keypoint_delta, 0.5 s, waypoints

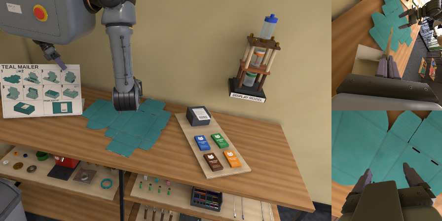R -149 767 1073, -10 96 25, 93 0 37, 90. L -543 586 1198, 65 71 -28, 19 -50 -84, 7. Base. Camera 836, 6 57 82, 99 -10 0

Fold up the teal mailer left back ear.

R543506491502500509507500495 L502501559492504495497496484 B500500500
